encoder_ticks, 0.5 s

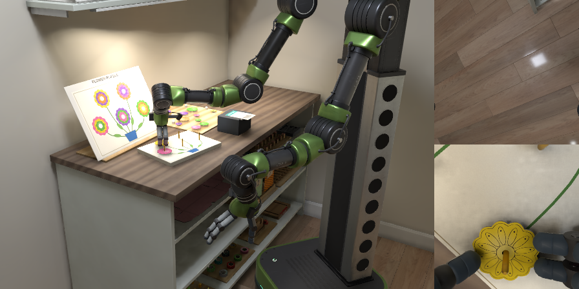R joints 1 25 72 -42 -100 -89, 609 -307 826, 0 -3 -100, 15 99 -3, 42, tips 0 -30 129, 12 29 131, -12 29 131. L joints 16 18 73 2 -114 -15, 566 326 765, 32 -11 -94, -95 -7 -31, 126, tips 0 75 145, 12 -74 147, -12 -74 147. Torso joints 628. Base. Camera 1011 1373 1538, -33 -86 -39, -94 35 1
2060,2333,2864,1571,913,1039,42,0,-30,129,12,29,131,-12,29,131,2228,2256,2884,2069,748,1880,126,0,75,145,12,-74,147,-12,-74,147,628,0,0,2048

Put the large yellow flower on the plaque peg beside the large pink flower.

2068,2328,2931,1562,872,991,48,0,-33,129,12,32,131,-12,32,131,2228,2256,2884,2069,748,1880,126,0,75,145,12,-74,147,-12,-74,147,628,0,0,2048
